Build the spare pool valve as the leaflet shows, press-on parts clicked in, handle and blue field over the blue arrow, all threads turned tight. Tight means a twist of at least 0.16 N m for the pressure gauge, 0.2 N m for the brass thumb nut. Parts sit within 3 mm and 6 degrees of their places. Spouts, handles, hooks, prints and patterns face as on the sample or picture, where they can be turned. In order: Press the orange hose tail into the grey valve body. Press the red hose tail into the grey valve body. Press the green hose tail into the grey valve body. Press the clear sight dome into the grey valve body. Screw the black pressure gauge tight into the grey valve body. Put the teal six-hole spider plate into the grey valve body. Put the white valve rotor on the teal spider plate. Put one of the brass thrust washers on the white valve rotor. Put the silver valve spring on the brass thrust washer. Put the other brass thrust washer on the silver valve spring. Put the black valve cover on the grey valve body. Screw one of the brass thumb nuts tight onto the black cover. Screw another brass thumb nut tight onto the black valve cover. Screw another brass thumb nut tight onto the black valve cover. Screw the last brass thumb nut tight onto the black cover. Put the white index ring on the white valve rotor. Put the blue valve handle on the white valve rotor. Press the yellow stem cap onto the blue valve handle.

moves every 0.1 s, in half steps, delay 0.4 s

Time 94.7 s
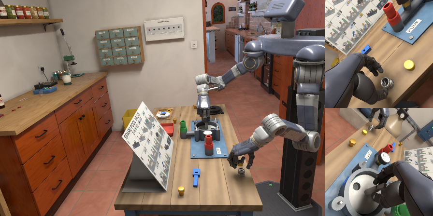C520 R550639564497600499488499401026t515526625i524567626m506568626r490541558l478541553e588613654 L571654468499600500593501463037t515479624i524427626m506427626r490460566l478461559e651643489

Rr500500502
R503498500r500500502
Rt500501500r500500502l500500501
R503484500r500500502
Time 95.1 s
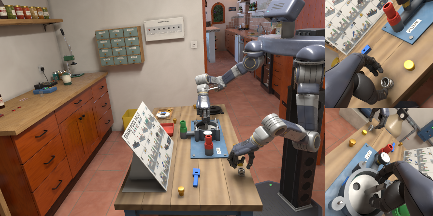C520 R550639564497600499488499401042t515518625i524575626m506575625r490540563l479539559e588613654 L571654468499600500593501463037t515479624i524427626m506427626r490460566l478461559e651643489

R501462501r500500502e480476504
R496440510500502500500e476464508
R489424525500506500500e480460514
R477440552499514499500e504472525
R464480586499528499500e542498540
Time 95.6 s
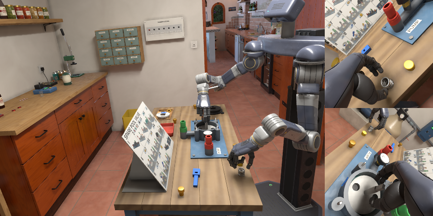C520 R550635564497600499488499401041t515519625i524575626m506575625r490540565l479539560e586611654 L571654468499600500593501463037t515479624i524427626m506427626r490460566l478461559e651643489

R454512609497540500500e566518543
R451524615497546500500e571524537
R450526613499548499500e565520526
R450526610499548499500e558516519
